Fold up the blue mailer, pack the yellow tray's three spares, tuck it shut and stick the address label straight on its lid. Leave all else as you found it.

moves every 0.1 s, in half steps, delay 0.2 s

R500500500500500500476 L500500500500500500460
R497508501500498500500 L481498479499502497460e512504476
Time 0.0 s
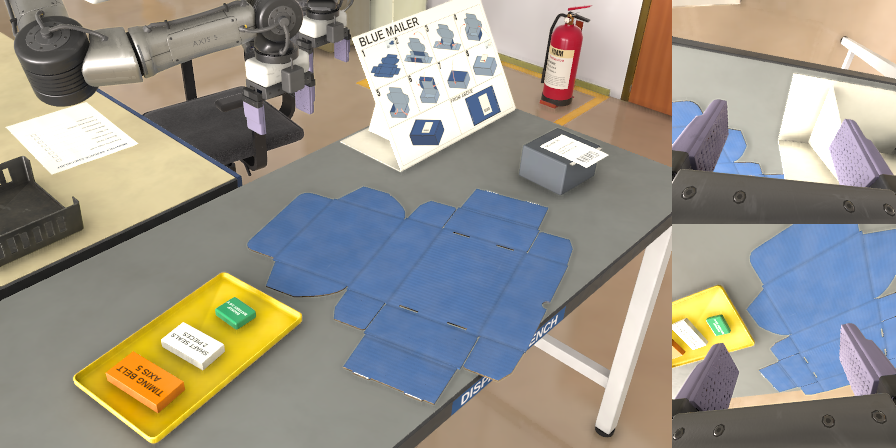C535 R471638528500600500573500568094e394599503 L488656625500600500573500568094e494639701

R494518504500496500500 L452496447496504494460e530508438
R491526503500494500500 L442492427492508493500e543504413
R491528503500494500500 L453488430494510494460e545496412
R492528506500492500500 L477484440496512494460e545488420
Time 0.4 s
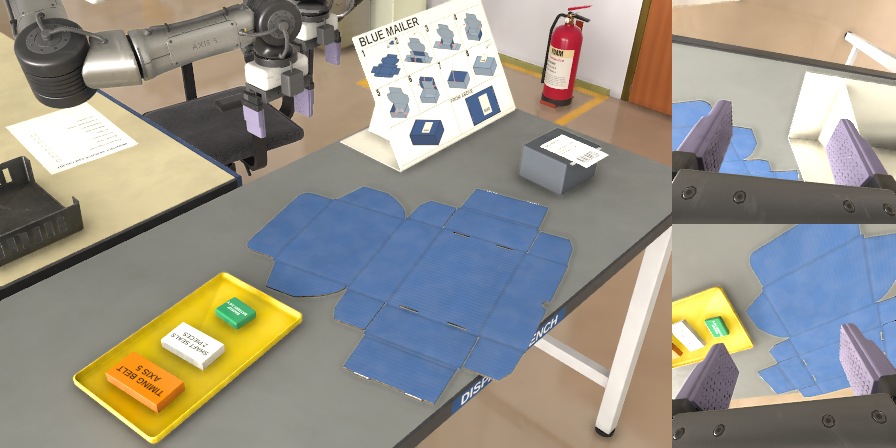C535 R471640528500600500572500569090e394600503 L482655618503600498575499566082e497640695

R493528508500492500500 L498478442495516496460e542482427
R492528506500494500500 L519470441497524497460e555462434
R492528506500494500500 L541462440499530496460e572434439
R494528506500492500500 L559456439500532494460e582408447
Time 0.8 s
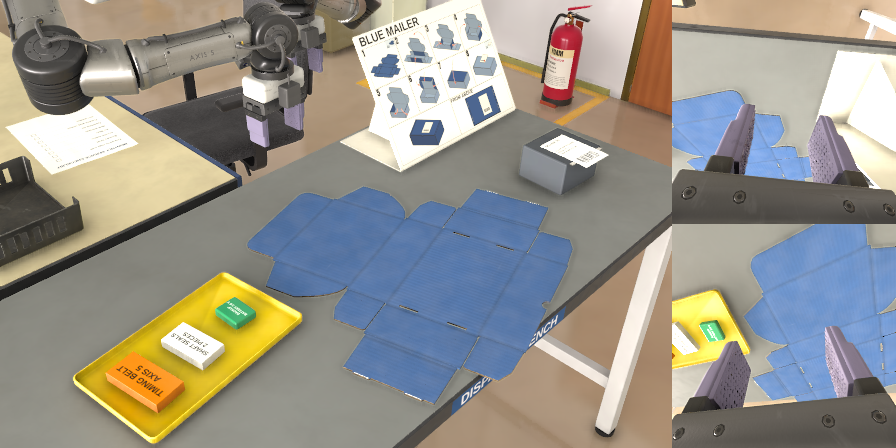C535 R469646529500600500568500573070e392603503 L478651605506600494581498558046e506638678

R496528507500492500500 L571452437500536494467e580396454
R495528509500494500500 L574448433499538496500e570392458
R495528509500494500500 L575446432499538496500e551408460
R498526512500492500500 L575450432500538494500e531434462
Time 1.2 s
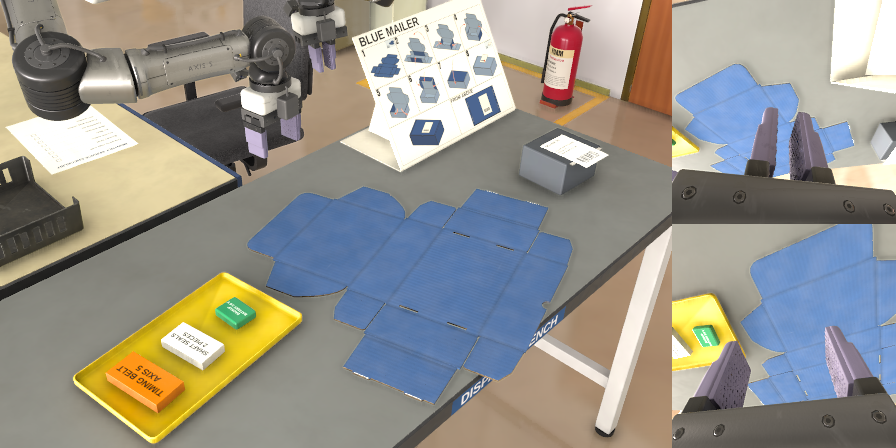C535 R468652531500600500564500576070e390606504 L491642592509599492593494536010e522621666

R500526513500492500500 L575456432500540494500
R501526515500492500500 L576468434501540496500
R505526516500492500500 L580482435503538497500
R514526523500492500500 L580504440503534497500
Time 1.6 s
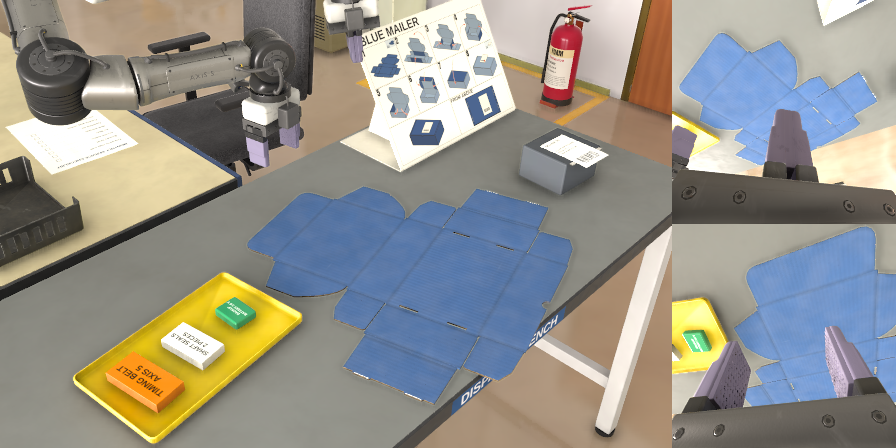C535 R467657533500600500561500579070e391608505 L505633579510599490599491512000e530605658

R521526528500492500500 L577528445503532499500
R528522536501490498500 L572550452504530501500
R533520540500490500500 L570566458506526502500
R540516545500490500500 L567578463508522502500
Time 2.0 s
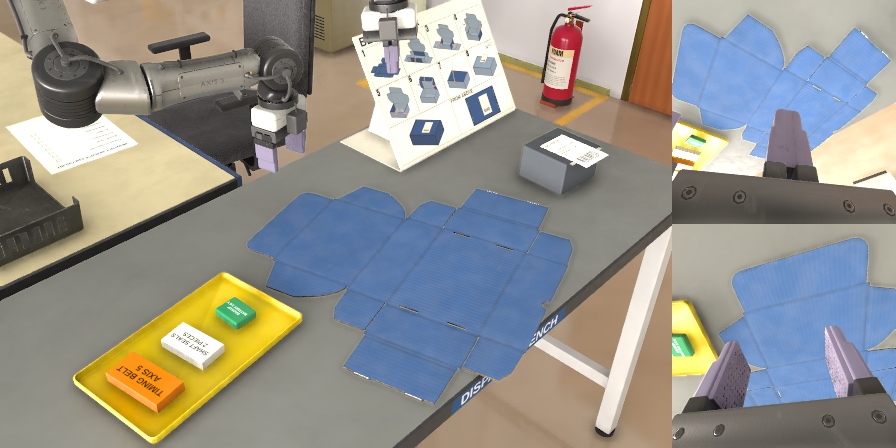C535 R470663538500600500555500583070e394611508 L523634565508599490598490484000e531601651

R546514546500492500500 L563586468507520504500
R550512548500492500500 L560590469507520504500
R551510550500490500500 L558592470507518504500
R549510549501490498500e554498541 L558590470508518502500
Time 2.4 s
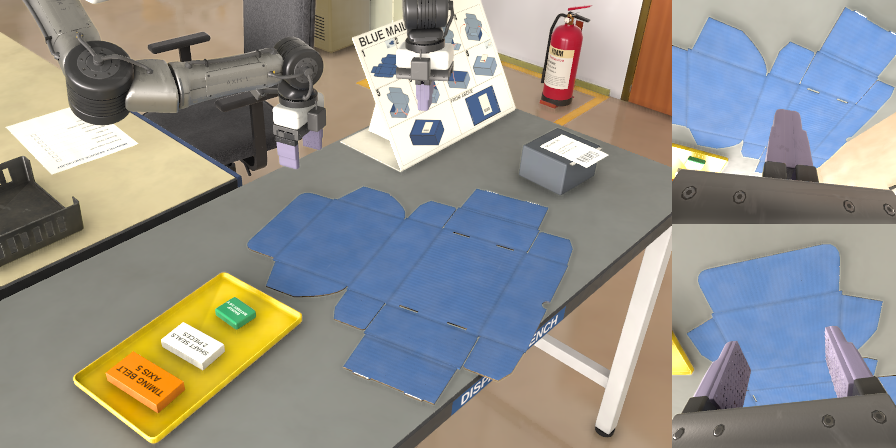C535 R479667548500600500550500587070e403614515 L537650557504600494594495467000e528604643

R547512549501490498500 L558588470508518502500
R536508537 L543570476506514502500
R519504519500496500500 L520536490
hold
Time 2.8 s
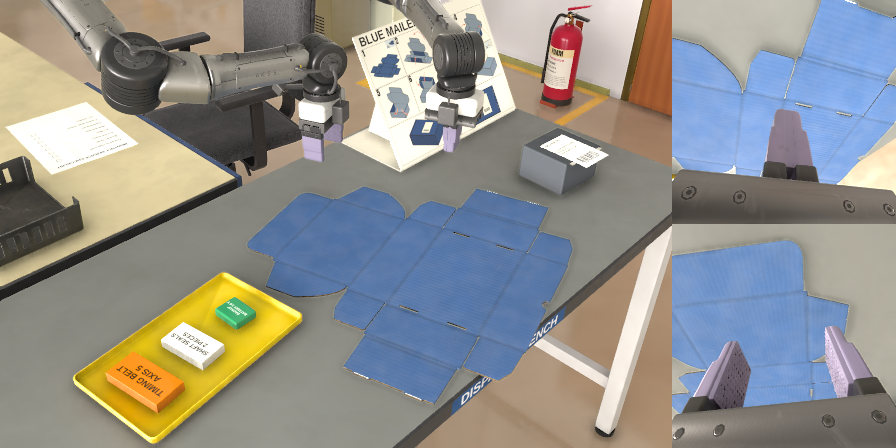C535 R490669558500600500543500590070e414614524 L550668551500600499589500455000e522607629

R500500500500500500500 L499504502500500500500
L498502499
hold
B503500500
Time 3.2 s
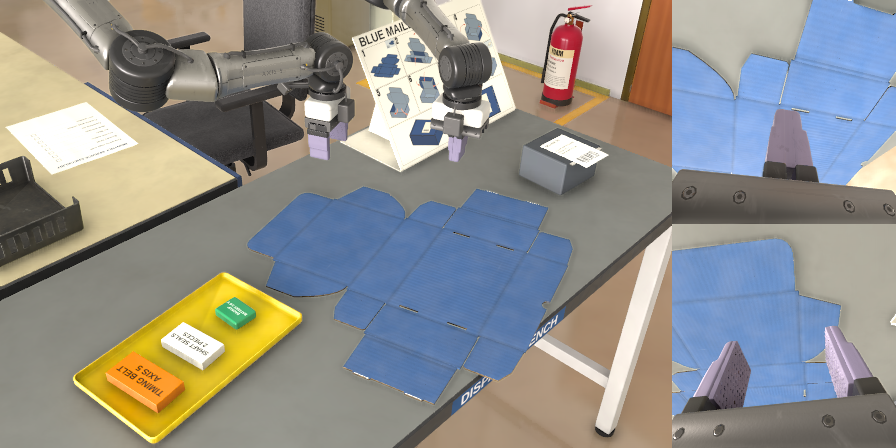C535 R491669559500600500542500591070e417614526 L551671550500600500589500454000e519608624

B511500498
B523500496
B536500494
B547500492
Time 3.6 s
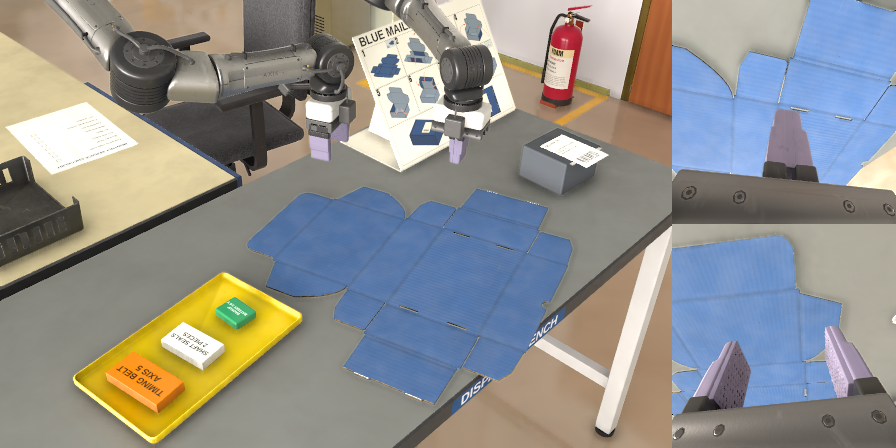C535 R491669559500600500543500590070e418614525 L551671550500600500589500454000e520608623

B556501491
B562502490
B566502489
B567502489
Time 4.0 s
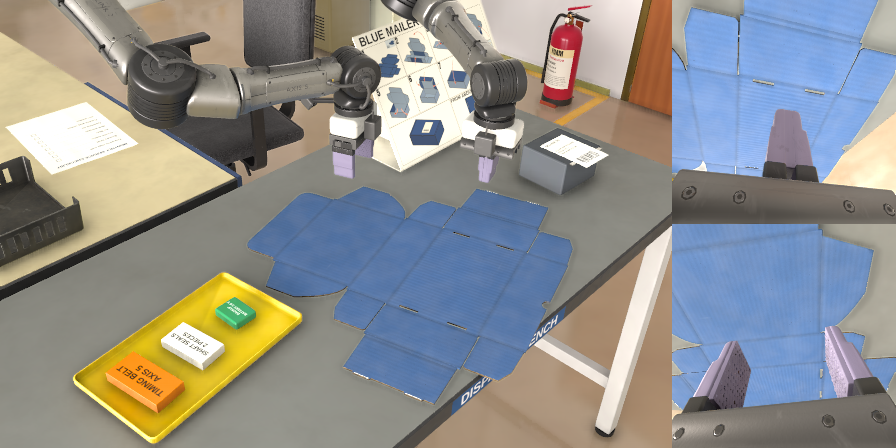C535 R505669540500600500545500589070e428614511 L564671529500600500587500451000e533608607

R499500497 B565502489
B561503490
B555503490
B547503492
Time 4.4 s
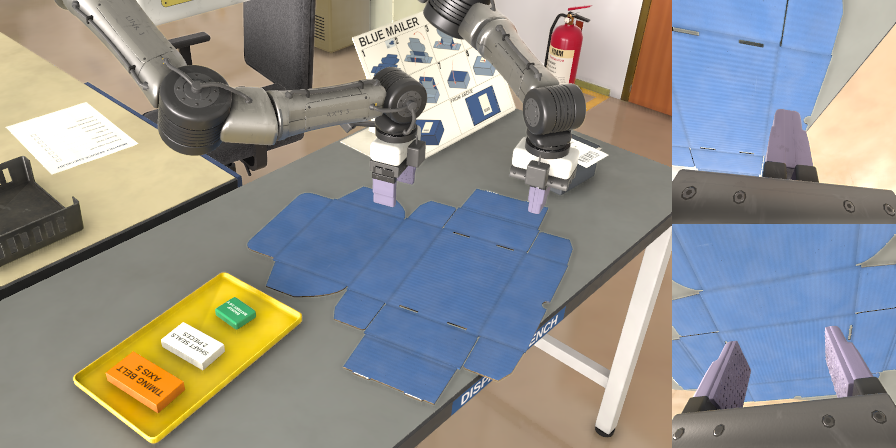C535 R521669516500600500548500588070e443614490 L581670504500600500586500449000e551608582

B536503494
B524502496
B512501498
hold
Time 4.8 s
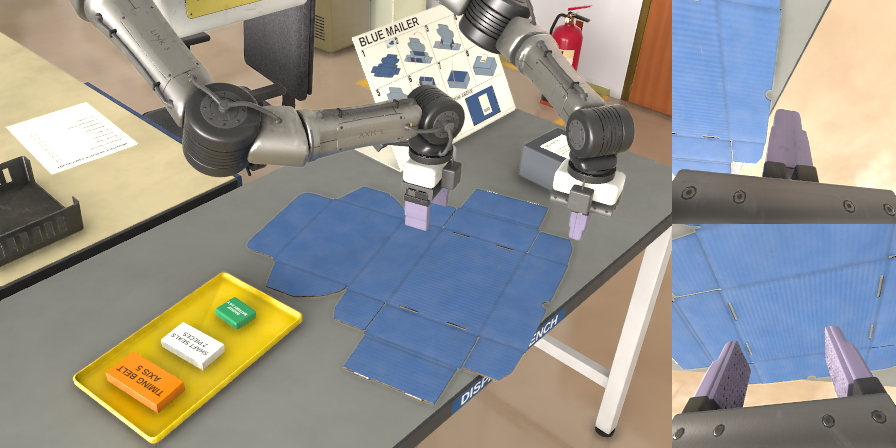C535 R533669500500600500550500587070e455614475 L592670486500600500585500447000e565608564

hold
hold
hold
hold
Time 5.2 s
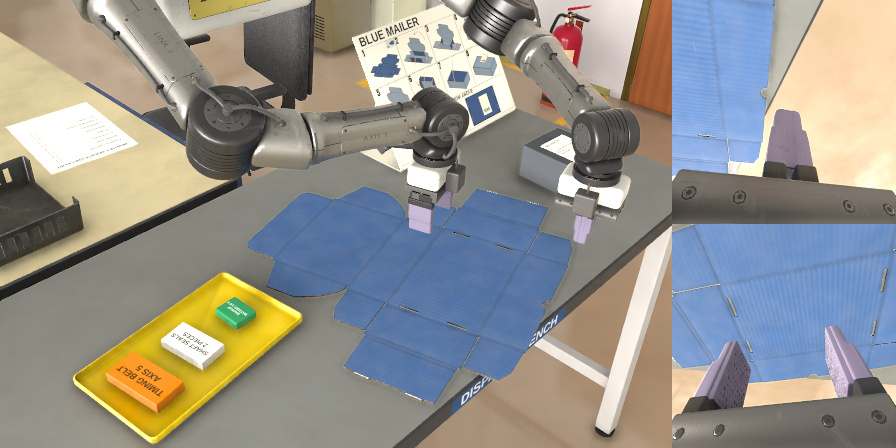C535 R533669500500600500550500587070e456614473 L592671486500600500585500447000e567608562

hold
hold
R500502500 L500502500
R500510500e500512500 L500510500e500512500
R500526500e500526500 L500526500e500526500
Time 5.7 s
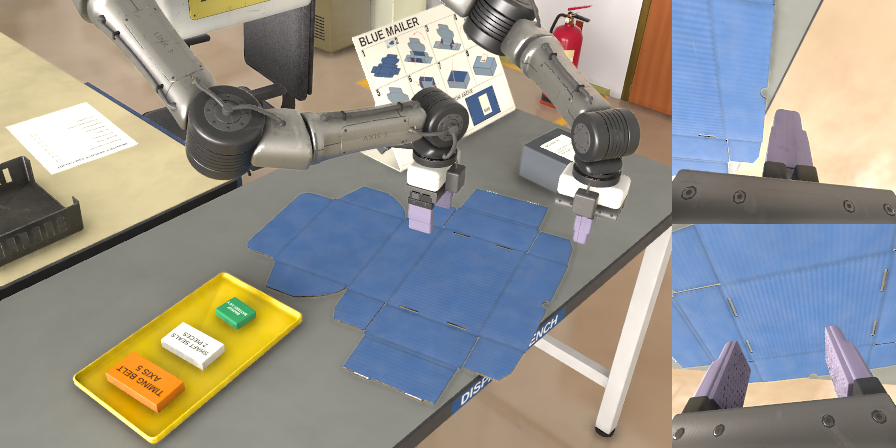C535 R533669499500600500550500587070e456614473 L592671486500600500584500447000e567608562

R499542502e500540500 L497542501e498540499
R499552502e499546502 L498552499e497546497
R500552500e499548502 L500552500e497548497
R500546500e500546500 L500548500e498544499
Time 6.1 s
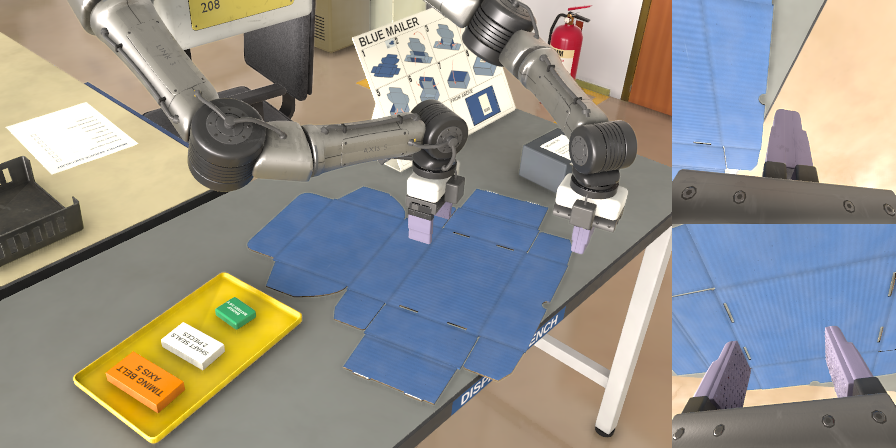C535 R533676499500600500550500587070e456619473 L592677486500600500585500447000e567613562

R500542500e500542500 L500542500e500542500
R500540500e500542500 L500540500e500542500
R500540500e500540500 L500540500e500540500
R500538500e500540500 L500540500e500540500
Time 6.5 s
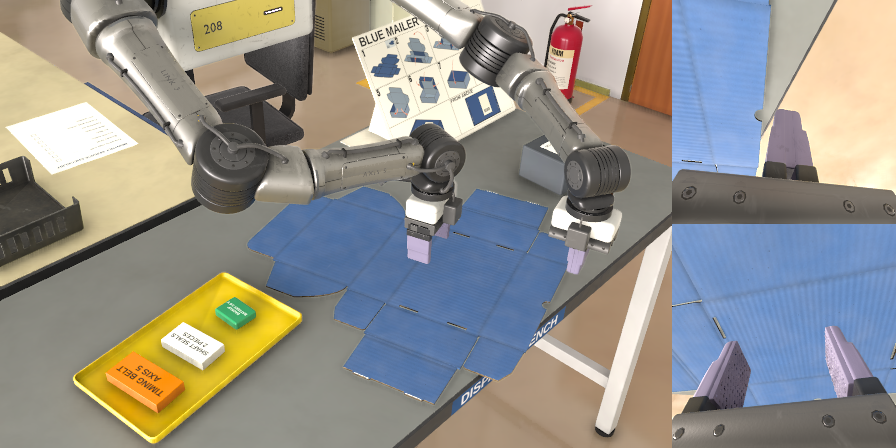C535 R533685499500600500550500587070e456629473 L592686486500600500585500447000e566622561

R500530500e501536496 L500530500e503536503
R500516500e501524496 L500516500e505524504
hold
hold
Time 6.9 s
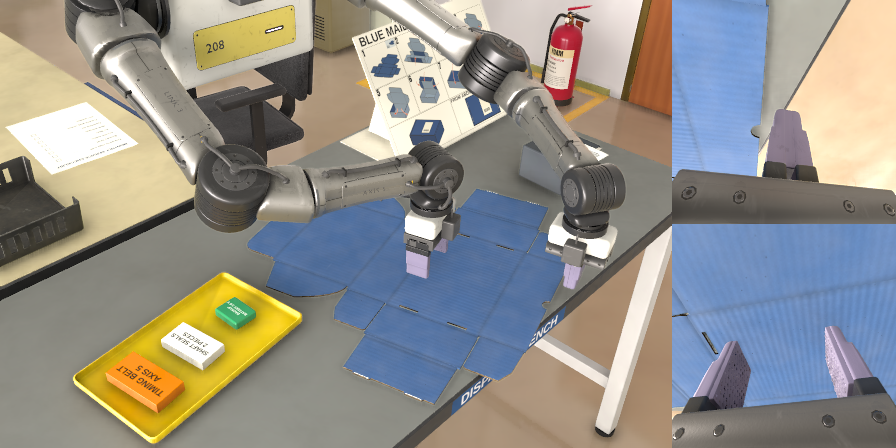C535 R533693500500600500550500587070e456637473 L592694486500600500584500447000e566631561

hold
hold
R497518501 L495516503
R497532501 L492532504
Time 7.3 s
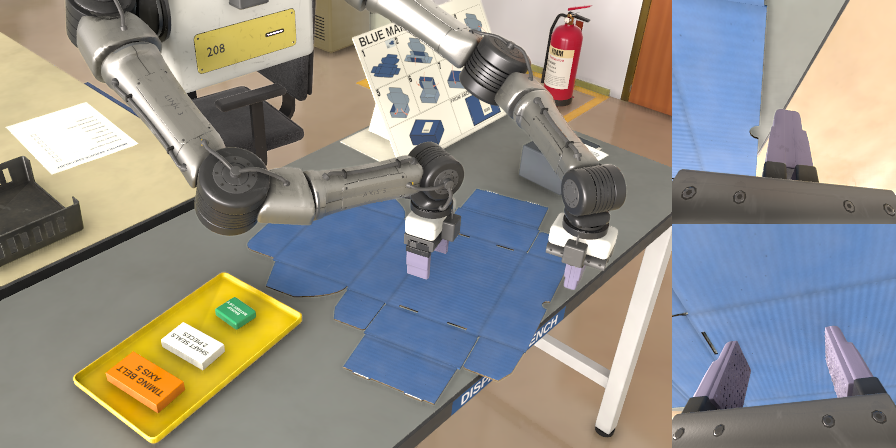C535 R533693499500600500550500587070e456638473 L592694485500600500584500447000e567632562

R495540503 L489540507
R496538505 L491538508
R499534504 L494526504
R499526502 L495514503
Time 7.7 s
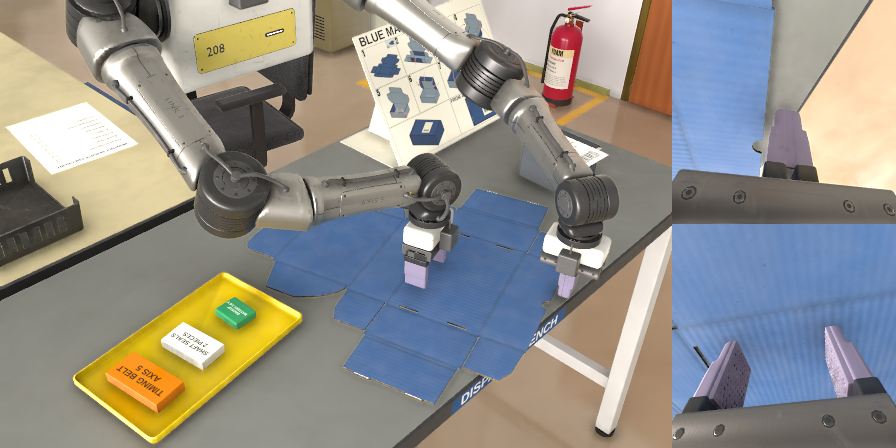C535 R532699500500600500550500587070e456640474 L591701486500600500585500447000e566634562

R501514498 L492508504
L487508508
L485508508
hold
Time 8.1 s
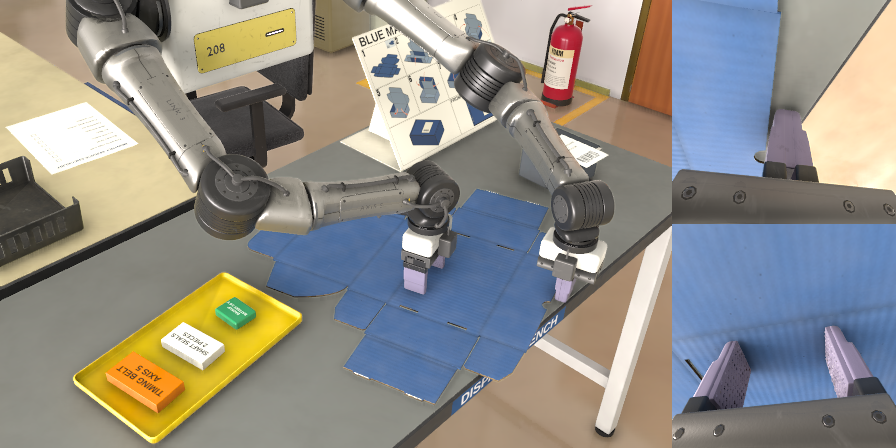C535 R533702500500600500550500587070e456642475 L590703487500600500585499447000e565636562

hold
L492500506497502510500
L492494506493502517500
L490490505492502525500
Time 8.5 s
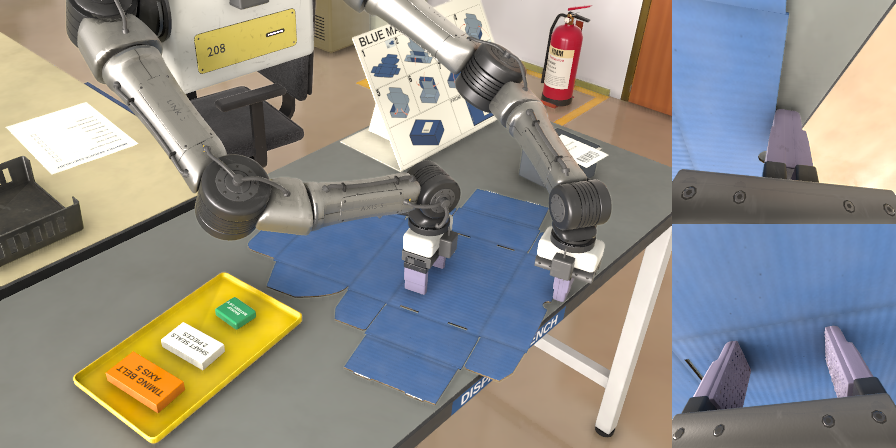C535 R533702500500600500550500587070e456642475 L589703487500600499585499447000e566636564

L490488505493502529500
L488484505497494530500
L485480508502486528500
L482476509505490529500
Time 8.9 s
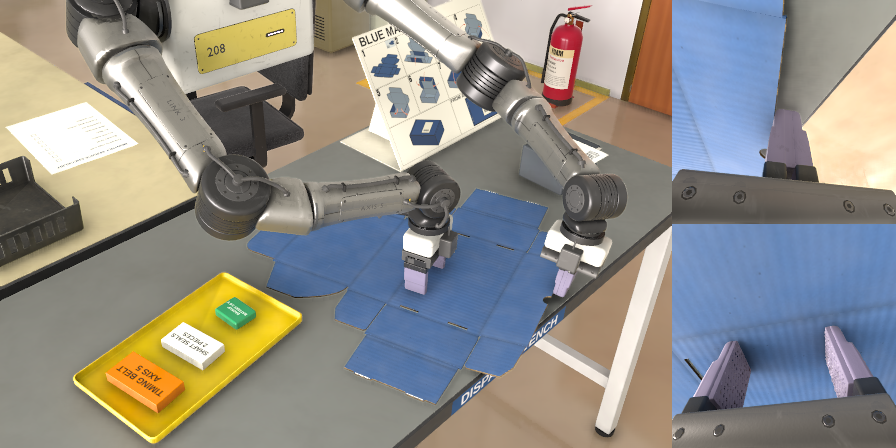C535 R533702500500600500550500587070e456642475 L589701488486599494584508446000e566636565

L480474508505498529500
L476470509504500527500
L470470514501500523500
L465474516503500518500
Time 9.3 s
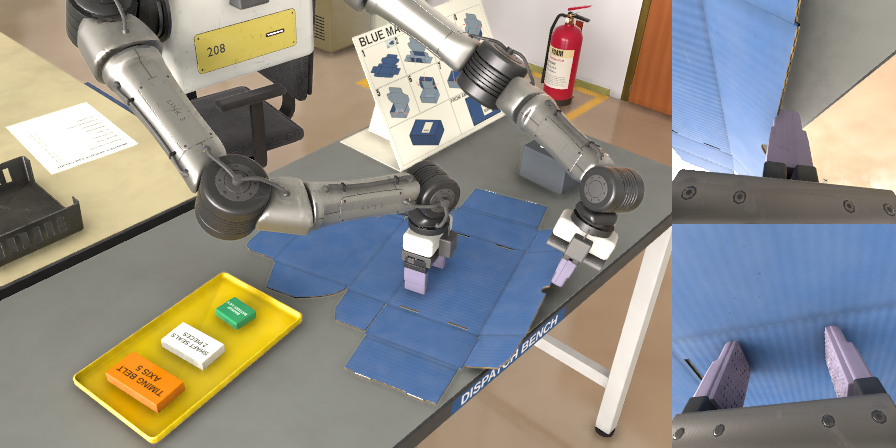C535 R533702500500600500550500587070e456642475 L587695489466594494583528452000e566635563

L460480521507504511500
L452484526519510500500
L446492531528514492500
L444496530531514489500
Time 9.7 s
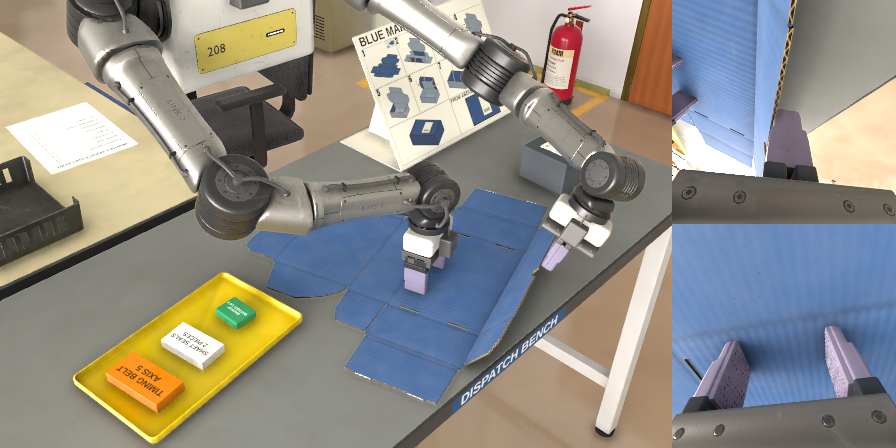C535 R533702500500600500550500587070e456642475 L582689492457590497580536453000e568635567

L445502533527510488500e504500506
L445512533517506493500
L448520532
L450530530
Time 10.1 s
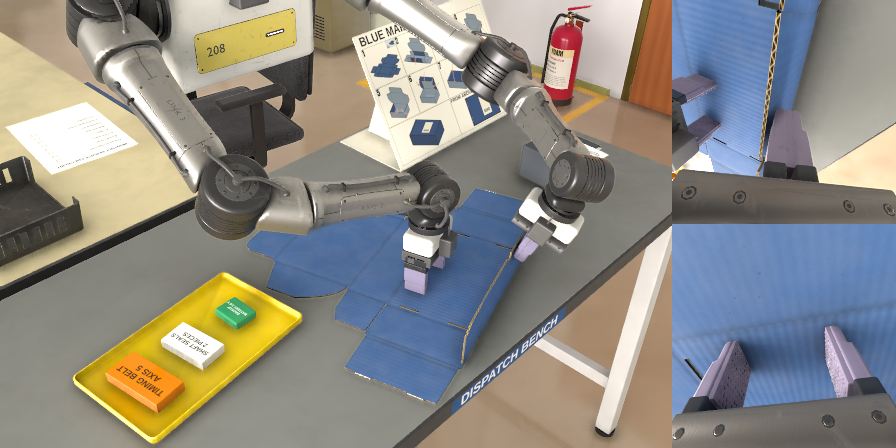C535 R533702500500600500550500587070e456642476 L571688498466592518580538454000e569635569

L455538528502500501500
L464548522
L473550519
L476546515
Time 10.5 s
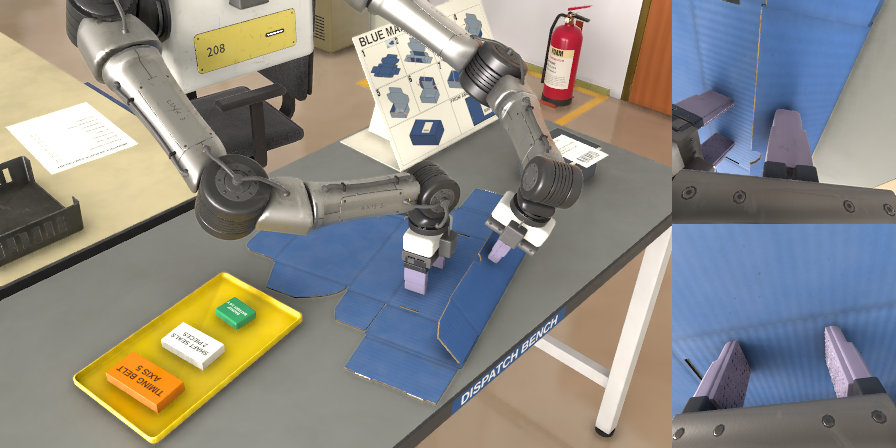C535 R533702500500600500550500587070e456642475 L562693503466592519580539454000e569640575

hold
hold
hold
hold
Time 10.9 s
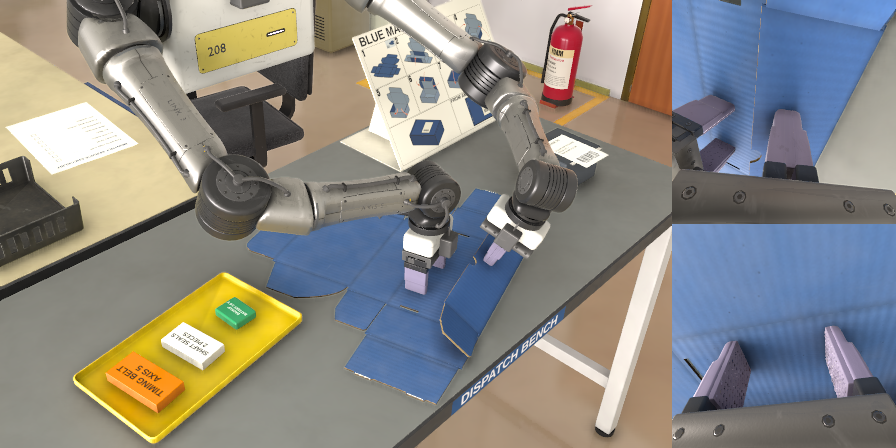C535 R533702500500600500550500587070e456642475 L561695504466592519580539454000e569641576

hold
hold
hold
hold
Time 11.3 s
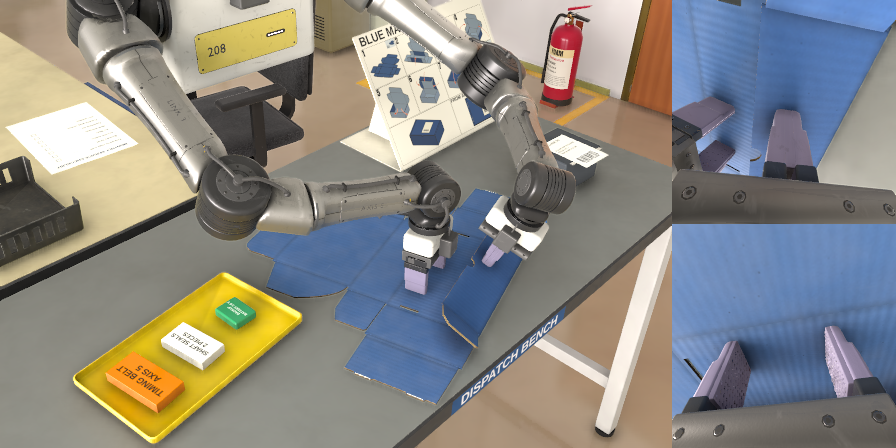C535 R533702500500600500550500587070e456642475 L561696504465592519580539454000e569642576

hold
L497528503
R496512499 L504528499
R494496498 L507526498
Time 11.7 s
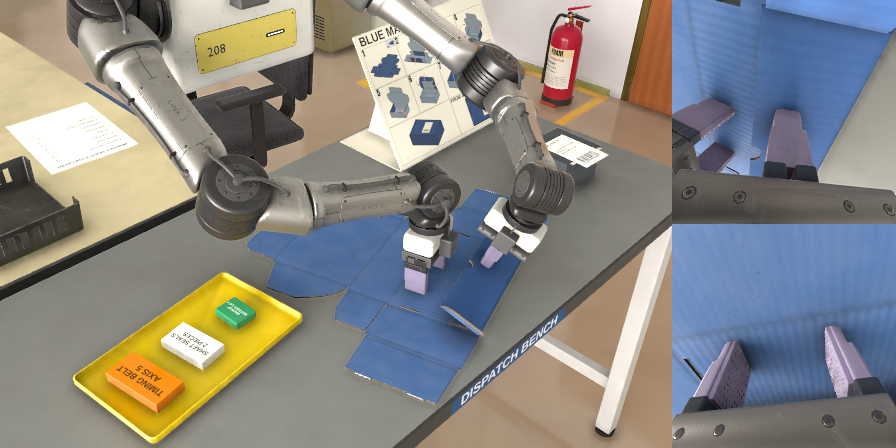C535 R533702500500600500550500587070e456642475 L560696504466592519580539454000e568642576

R489480494
R476474482503500499500
R462482467503498499500
R440494451503498499500e438494451
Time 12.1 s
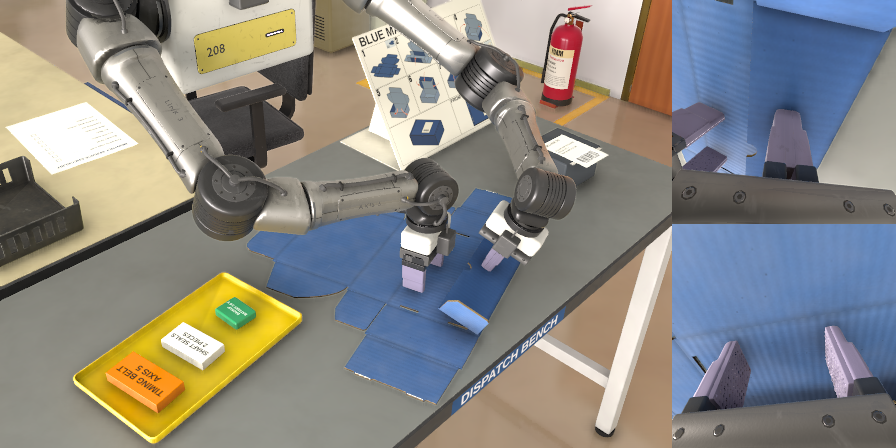C535 R532701500500600500550500587070e455642474 L561698504465592520579540454000e568642575

R425498444505498497500e421494445
R419498438505496497500e412494446
R419498438505496497500e410492452
R421498439505498497500
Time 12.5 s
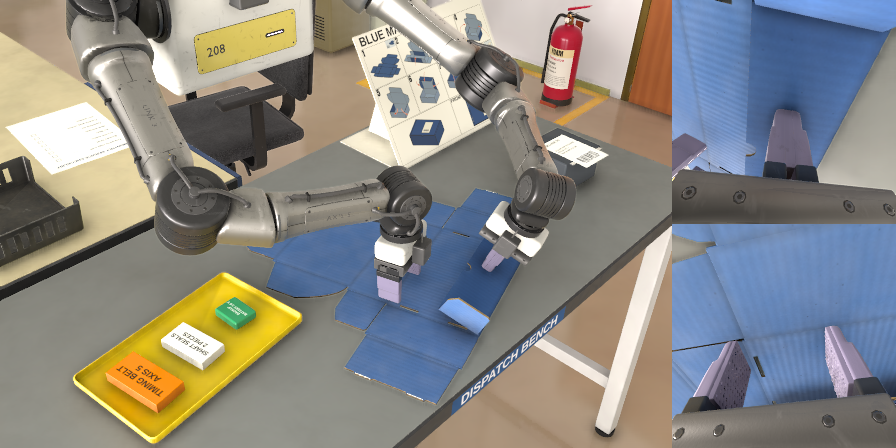C535 R518698489502600503548497587070e443641465 L561698503465592519579540454000e568642575

R424498442504498499500
R451500463
hold
hold
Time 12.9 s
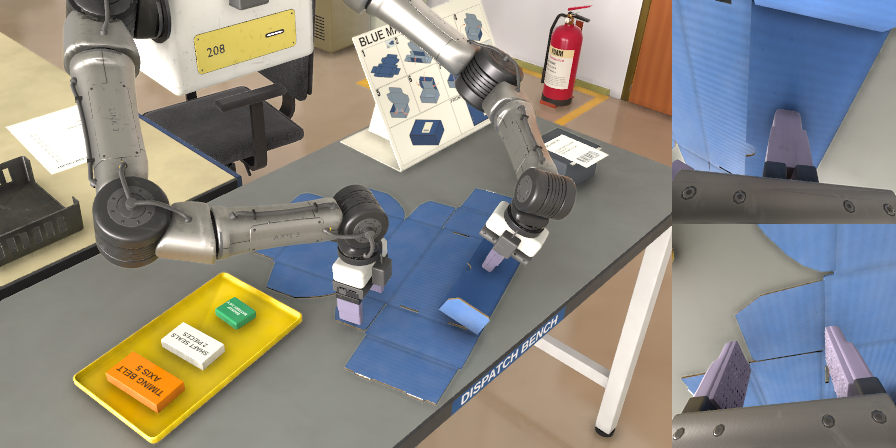C535 R502697477503600506546493588070e424639456 L561698503465592519579540454000e568642575

R500500500500500500500
R500504500
R504518501500498500500
R507530504
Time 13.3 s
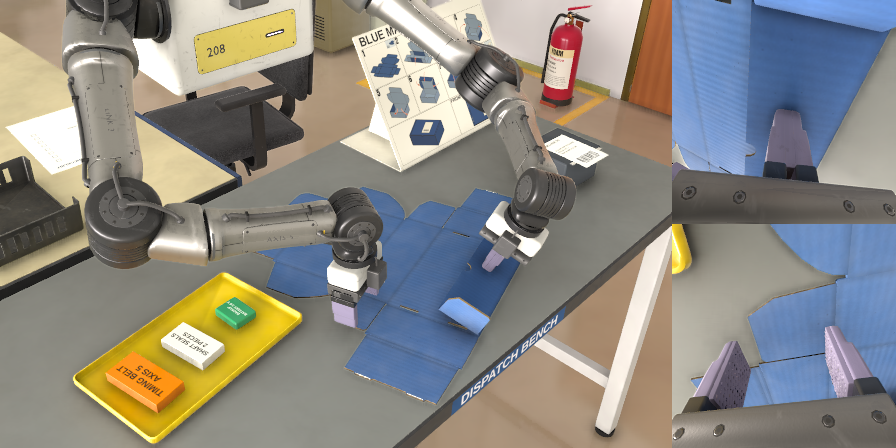C535 R502697476503600506546493588070e422638455 L561698503465592519579540454000e568642575

R504528506
R504516508
R504506508
R506504513
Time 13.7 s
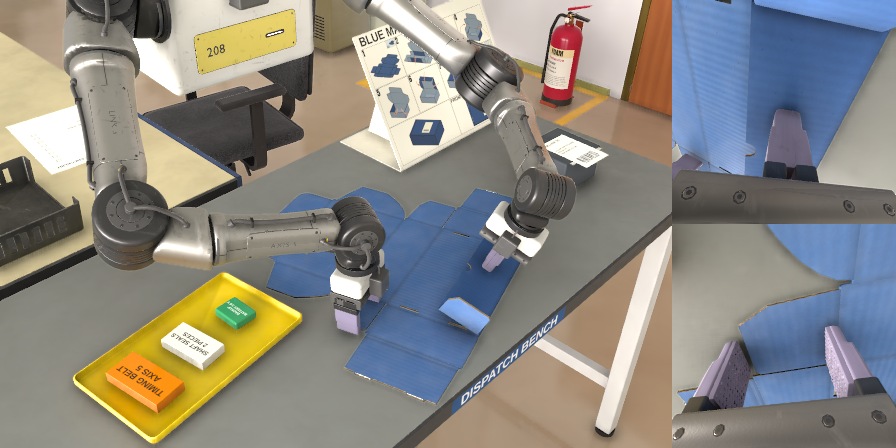C535 R503702477503600506546493589070e423641457 L561698503465592519579540454000e568642575

R506504513
R504504508503498499500
hold
hold
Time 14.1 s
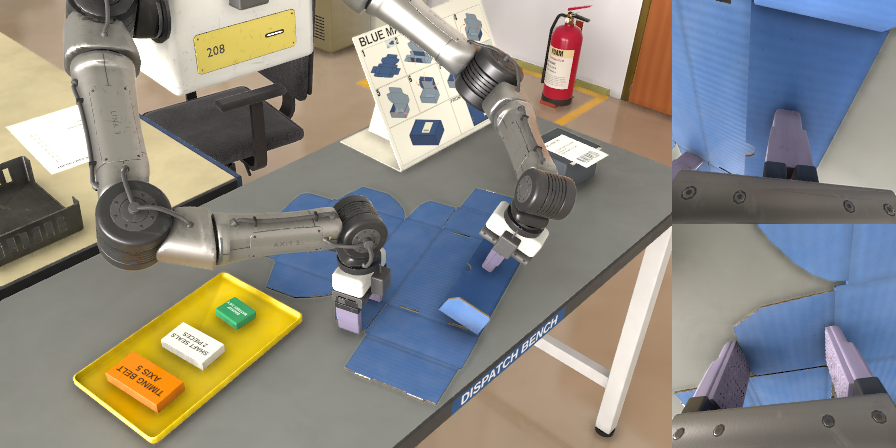C535 R503702478503600505546494589070e424641457 L561698503465592520579540454000e568642575

R504498508501498492500
R504492508499496483500
R502484507504496476500
R504478508507498473500
R508476509509508473500
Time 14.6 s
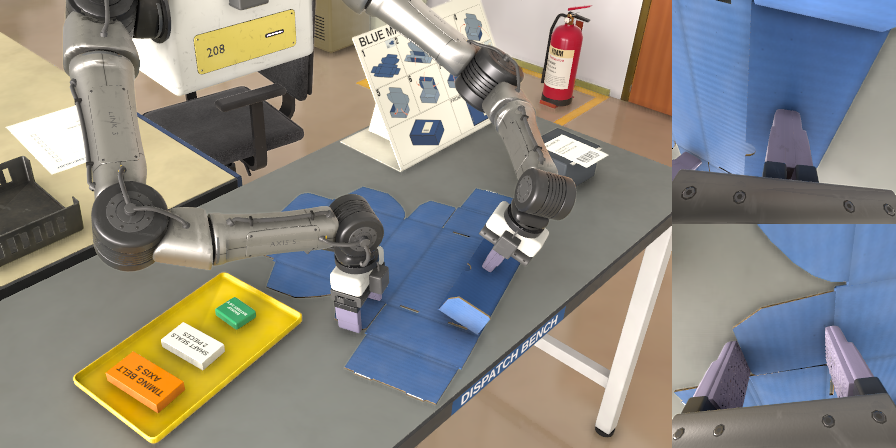C535 R503702478507600504545493589070e422641457 L561698503465592520579540454000e568642575

R510476509511516478500
R511470512517512480500
R510466516519502479500e470496495
R510464520514500477500
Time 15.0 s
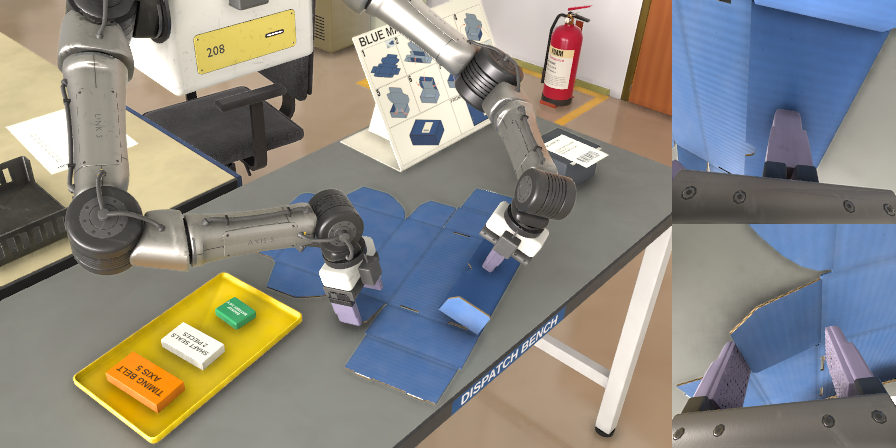C535 R504697478525597507548481586070e414642456 L561698503465592519579540454000e568642575

R513464525507502479500
R517470531500506481500
R519476533493508483490
R520490530475510479500
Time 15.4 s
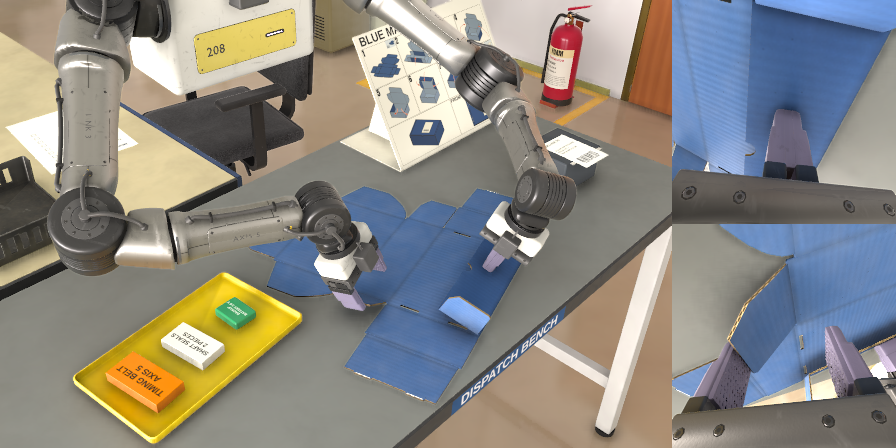C535 R506690481538591515546467583070e409642455 L561698503466592519579540454000e568642575

R520500521462510475460
R520504515458510474460
R518504510459510476460
R514506502456508473460
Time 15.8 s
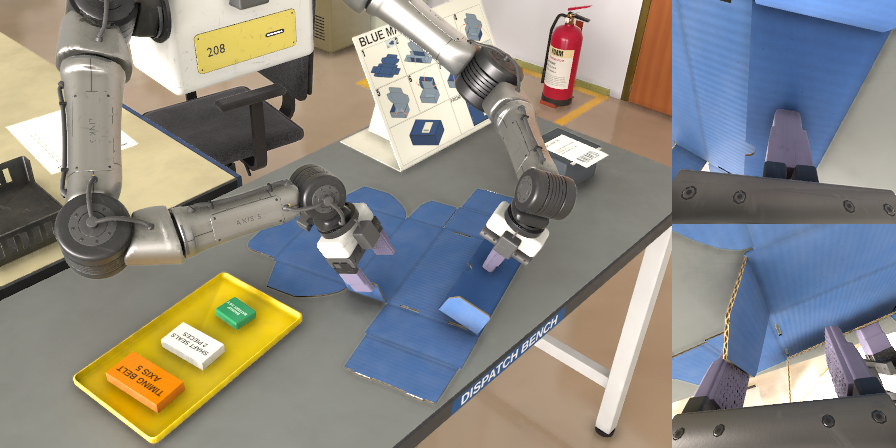C535 R510687487552585498547474584070e410646458 L561698503466592519579540454000e568642575

R512506495454504473460e496532526
R508506494459502476460e495526522
R507502492470502482464e495520515
R501502492483502488500e493510508
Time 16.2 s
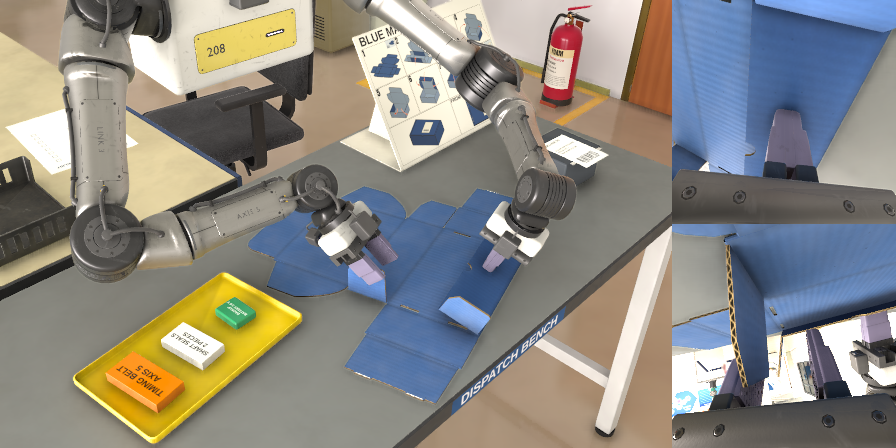C535 R514688487565571473548489587040e410654464 L561698503466592519579540454000e568642575

R497502491e492500499
R493502489e490496497
R497502495
hold
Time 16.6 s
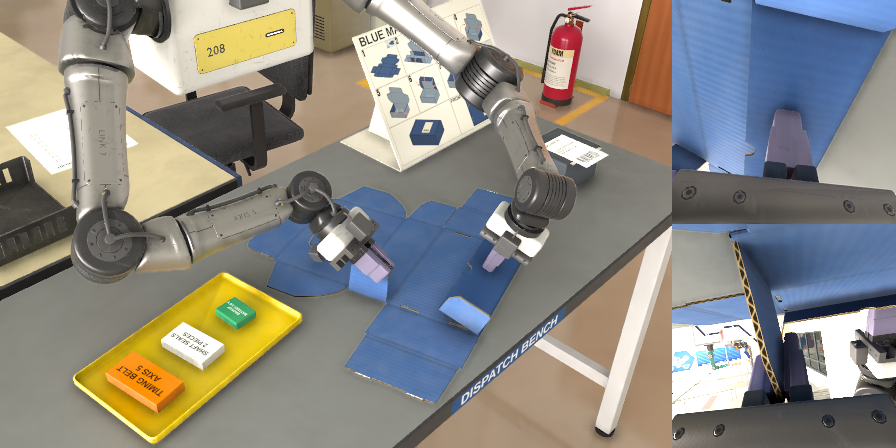C535 R514688485571557459550501587003e409656466 L561698503466592519579539454000e568642575

hold
hold
R500502500 L506490502
L516466501501498498500
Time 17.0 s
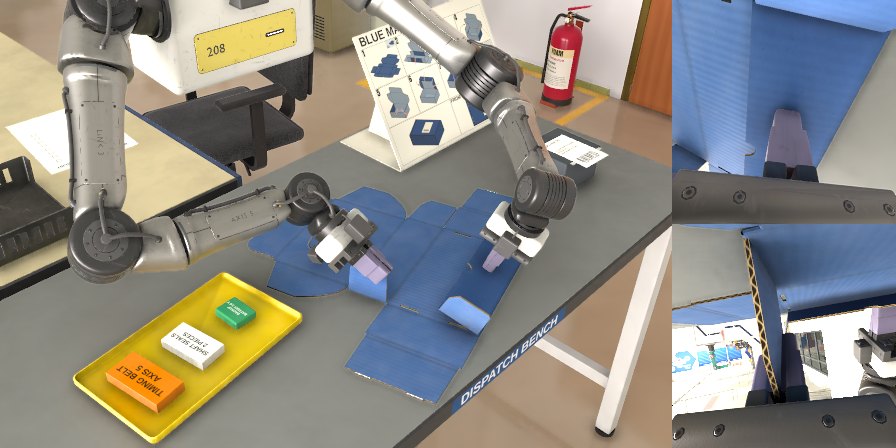C535 R514688484571557460550499587002e408656466 L561698503466592519580539454000e568642575

L527456494499498496500
R502502501499500502500 L536462486496498492500
R505502497505500510500 L546472475494500487500
R511502493512500523500 L557478468489500482500
